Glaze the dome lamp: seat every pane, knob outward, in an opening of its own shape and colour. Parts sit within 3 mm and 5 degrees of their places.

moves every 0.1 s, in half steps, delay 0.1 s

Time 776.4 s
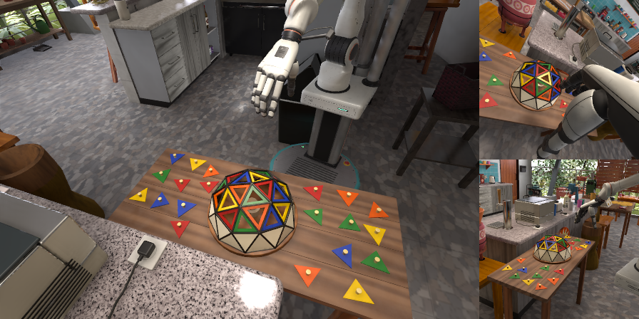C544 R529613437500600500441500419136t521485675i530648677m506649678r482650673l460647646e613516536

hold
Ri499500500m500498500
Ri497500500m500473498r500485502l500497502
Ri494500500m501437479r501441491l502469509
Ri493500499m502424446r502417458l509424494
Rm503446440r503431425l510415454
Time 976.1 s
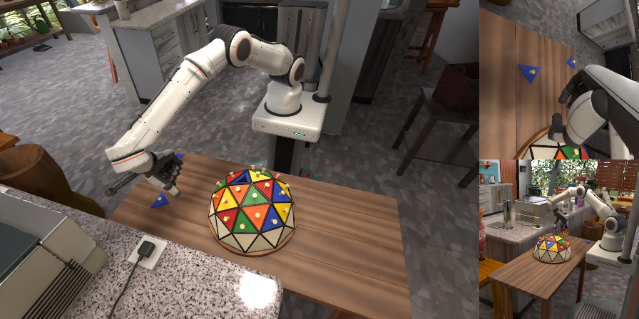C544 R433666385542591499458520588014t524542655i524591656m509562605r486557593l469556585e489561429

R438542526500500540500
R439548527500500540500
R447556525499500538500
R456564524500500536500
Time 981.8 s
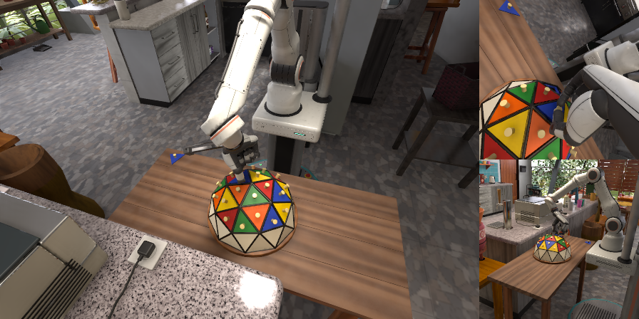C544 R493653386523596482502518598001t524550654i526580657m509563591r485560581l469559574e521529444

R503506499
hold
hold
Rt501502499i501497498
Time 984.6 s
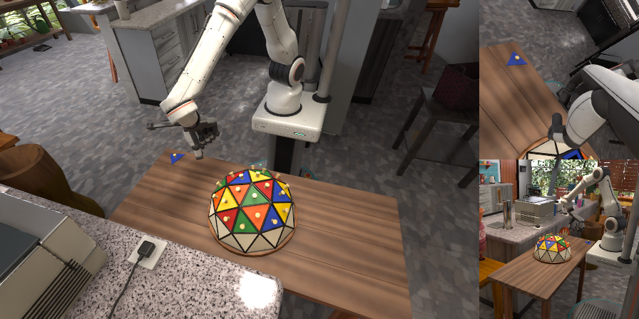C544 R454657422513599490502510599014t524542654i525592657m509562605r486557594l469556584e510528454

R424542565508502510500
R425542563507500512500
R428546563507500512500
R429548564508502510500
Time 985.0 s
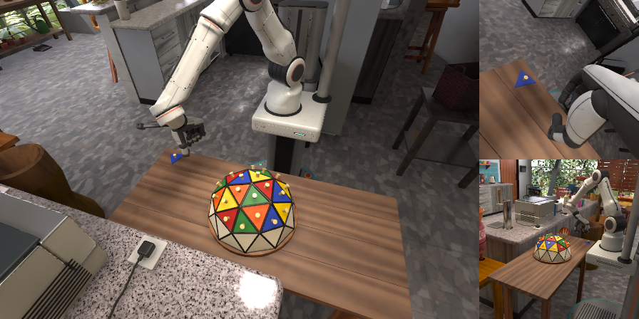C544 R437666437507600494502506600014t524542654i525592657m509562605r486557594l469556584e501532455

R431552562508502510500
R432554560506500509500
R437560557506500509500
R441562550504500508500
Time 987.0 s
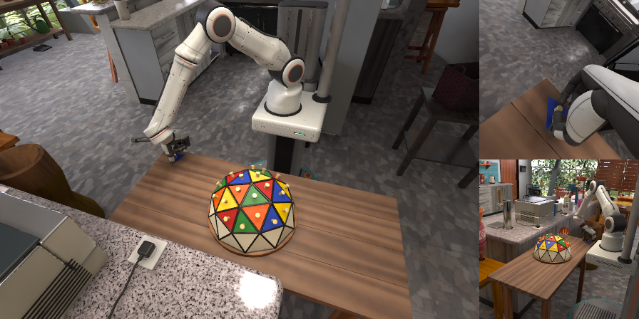C544 R413695458499600501503500600004t524548655i526584657m509562605r486557594l469556584e478552454

Rt500503500i500495500
Rt500499500i500499500
Rt500501499i500498498m500500499r500500499l501500499
Rt501503498i501497497m500499495r500500496l501501496
hold
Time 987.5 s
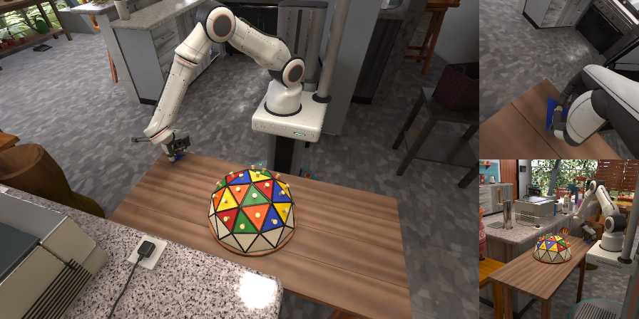C544 R413695458499600500503500600002t524548655i526581657m509562605r486557594l469556584e478551454

R502488501t500504499i500497499m500500495r500500496l501501496
R503476499m500500495r500500496l501501497
R509458497500502500500r500500496l500501497
R519444493498504499500i501496499m500500496r500501496l500501497
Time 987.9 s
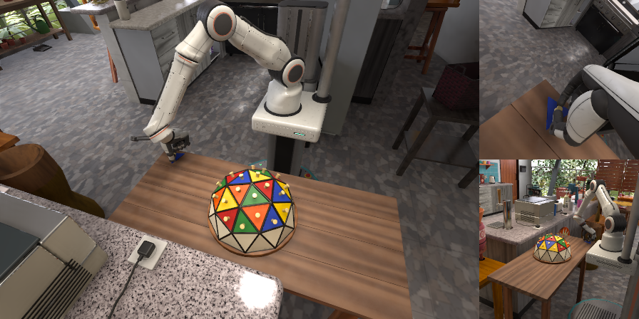C544 R413693458499600500503500600000t524549654i526581656m509561599r486557589l470557580e479550454

R536436485493512496500m500501496r500501496l500501497
R550436478486522493500
R555448474482528491500m500501497r500501497l500500498
R554460476483530489500
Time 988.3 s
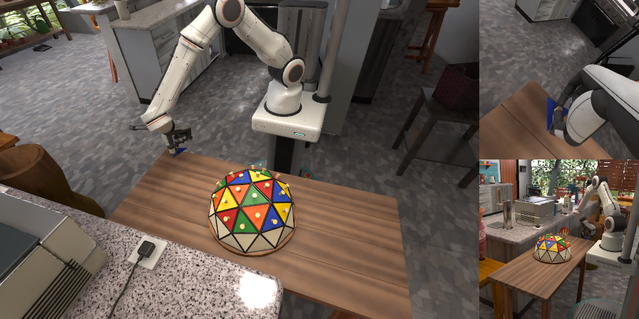C544 R420680454500600495513505599000t524549654i526580657m509562593r486558584l469559575e486541457

R556468477484530485500m500501499r499502498
R556470477482530483500
R557472475482532483500
R557474475483530482500
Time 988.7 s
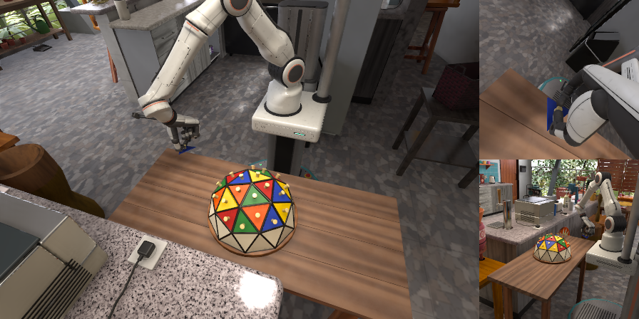C544 R432672447506598482535515592001t524549655i526580657m509563591r486560581l469558574e491535461

R557476475483528482500
R557478475483528482500
R558480473484528480500
R559482472485528478500
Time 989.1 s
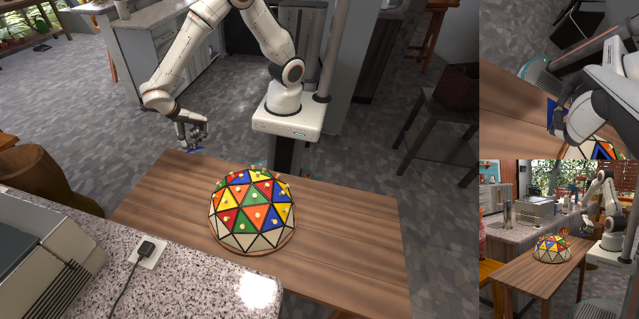C544 R445666441512594468557520580001t524549655i526580657m509563591r485560581l469558574e495532465

R559484472487528477500
R559486472485528476500
R559486472485526476500
R559486469486526474500
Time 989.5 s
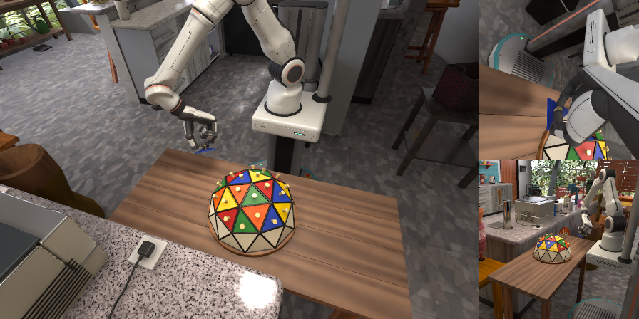C544 R456663434517589458573518566001t524549655i526580657m509563591r485560581l469558574e497530467

R559490469486526474500
R559492469486524474500
R560494467487524472500
R559496465488522471500
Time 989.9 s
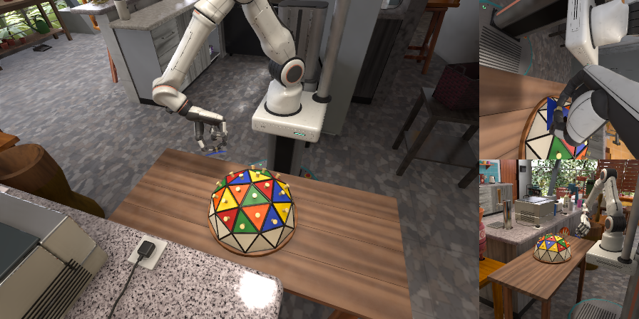C544 R471659425523579444588508546001t524549655i526580657m509563591r485560581l469558574e497529469

R561502458490520472500
R561508454490520475500
R555516452492514480500
R539520459495506489500t501504498
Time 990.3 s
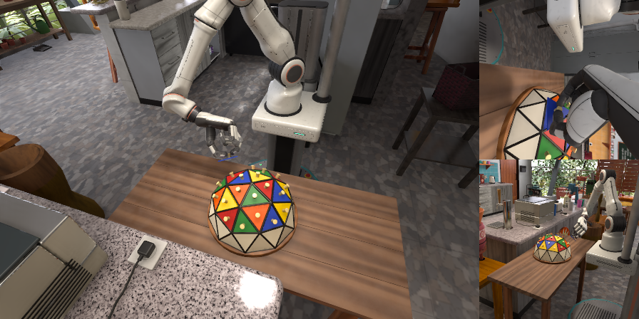C544 R484659415527570434595492531001t524549655i526580657m509563591r485560581l469558574e494531467

R521514475496502495500
hold
hold
hold
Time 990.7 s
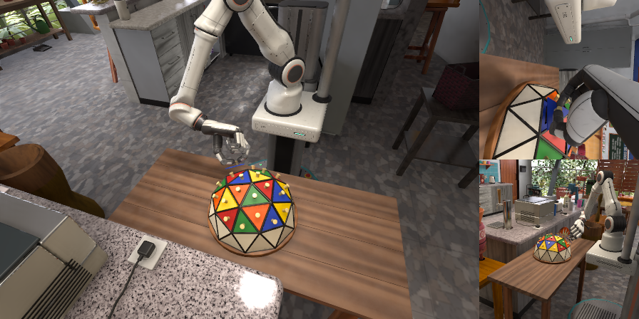C544 R489662409529567432595488529001t524550654i526580657m509563591r485560581l469558574e492534464

hold
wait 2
R503500499
hold
hold
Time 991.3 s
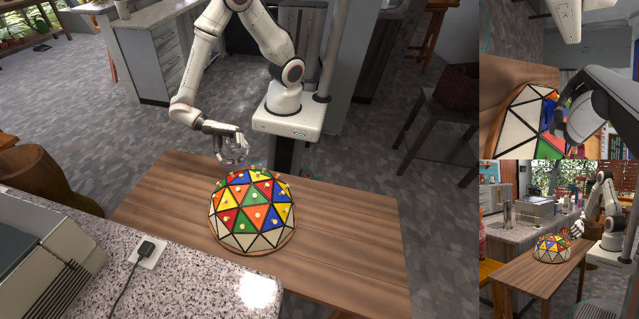C544 R489662409529567431595488529001t524550654i526580657m509563591r485560581l469558574e492534464

hold
R503506492501500496500
R507512486499502490500
R508514484497502491500
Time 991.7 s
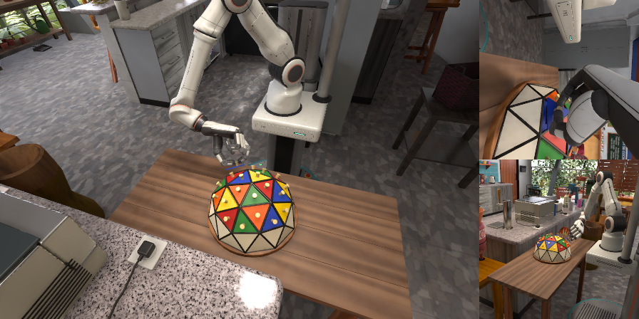C544 R489663408530566431595486529001t524550654i526580657m509563591r485560581l469558574e491534463

R506510487497500493500
R505508492
R503506495
R503506495
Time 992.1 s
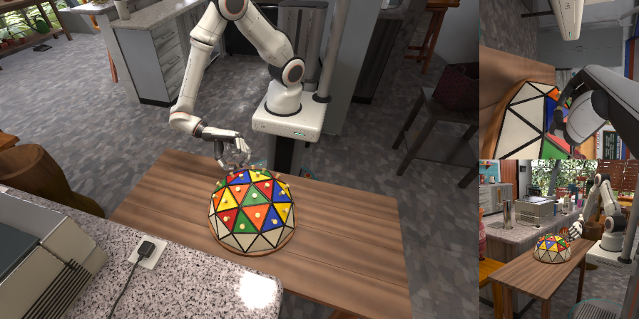C544 R491665406533564431594482529001t524550654i526580657m509563591r485560581l469558574e488538461

R503504495
hold
hold
hold
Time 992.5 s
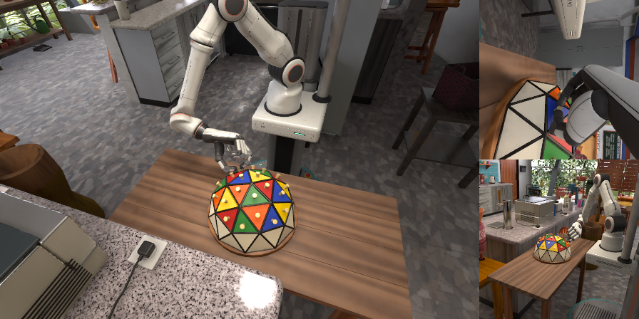C544 R491666405533564431594482529001t524550654i526580657m509563591r485560581l469558574e487539460

Rt501502500i500498499
Rt500499500i500499500
Ri500501500
Rt500498500i500502500
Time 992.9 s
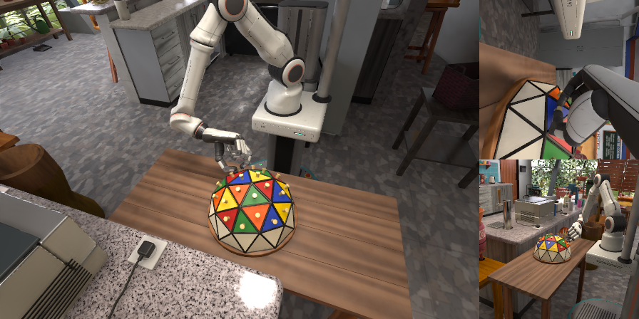C544 R491666405533564430594483529002t524549655i526580657m509563591r485560581l469558574e487539460

Rt500498500i500503500
Rt500497500i500503500
Rt500495500i499507500m500499505r500498503l501498503
Rt500498500m500499508r500498506l501497504
Rm500499510l501497505
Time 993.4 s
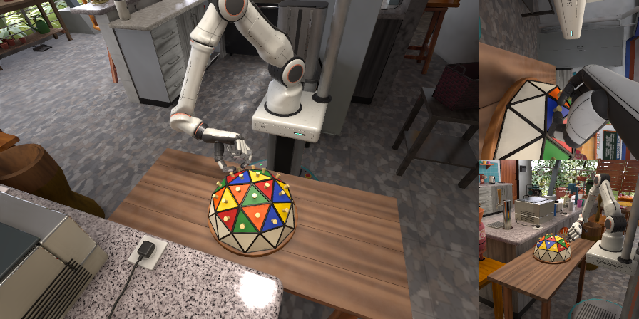C544 R491666405533564430594483529008t524545654i526585657m509563593r485559582l469558575e487539460

Rm500500508l501498504
R498494506t500498500i499502499m500500505r500500503l501500502
R497486515m500500503r500500503l501500503
R491472528r500500503
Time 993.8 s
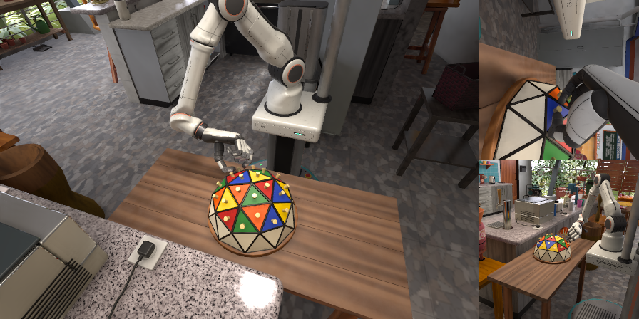C544 R491666405533564431594483529011t524544654i525590657m509562604r486558588l470555580e487539460

R488456540r500500503l500500503
R486436543r500500503
R488420540l500501502
R492420531r500499502
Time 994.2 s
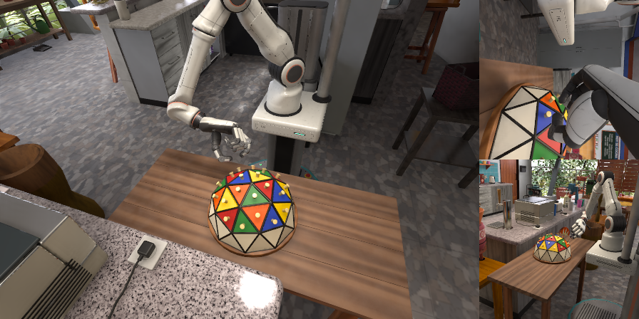C544 R488656412532564430594483528013t524542654i524591656m509562605r486558592l469555584e492533467

R496436517
R498460506
R502482501
hold
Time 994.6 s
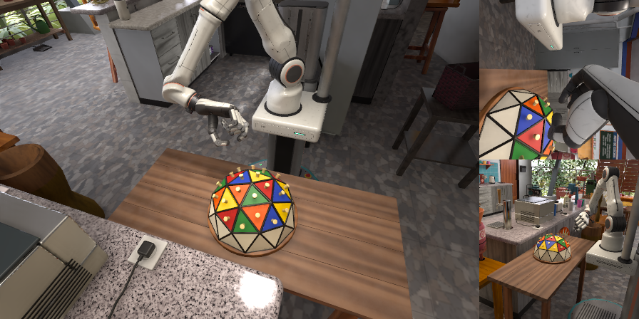C544 R487643417532564430595483528013t524542654i524591656m509562605r486557594l469556585e501527472

hold
R500500500
hold
hold
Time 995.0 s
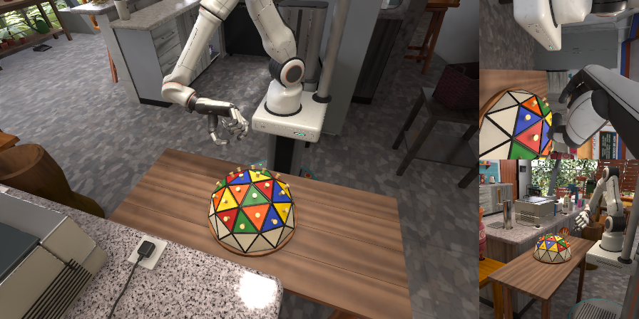C544 R487642417533564430594483529013t524542654i524591656m509562605r486557594l469556585e501527472

hold
hold
hold
hold
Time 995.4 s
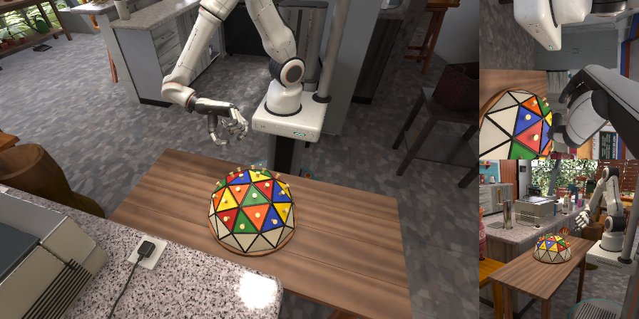C544 R487642417533564430594483529013t524542654i524591656m509562605r486557594l469556585e500527472

hold
hold
hold
hold
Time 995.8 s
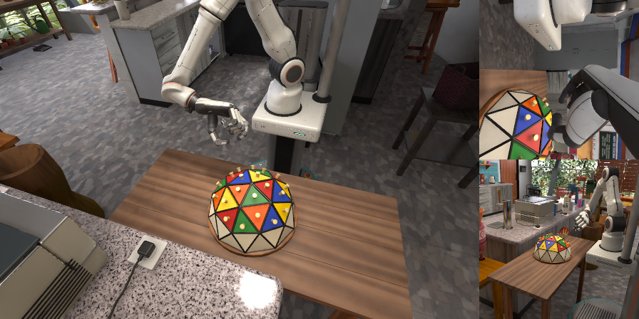C544 R487642417533564430594483529013t524542654i524591656m509562605r486557594l469556585e500527472

done
